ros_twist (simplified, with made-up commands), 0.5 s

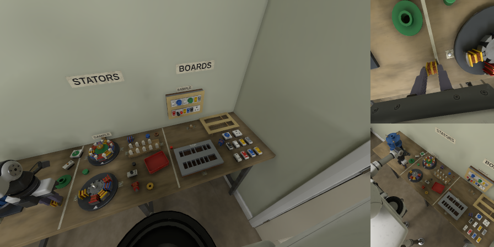R 579 422 58, -1 0 -100, -1 -100 0, 24. Base. Camera 249 -26 638, 69 -23 -68, -32 -95 0

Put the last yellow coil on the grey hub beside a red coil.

twist: {linear: {x: 0.048, y: -0.132, z: 0.106}, angular: {x: 0.01, y: -0.01, z: 1.03}}
gripper: {position: 0.000}
cmd_vel: {linear: {x: 0.000, y: 0.000}, angular: {z: 0.000}}
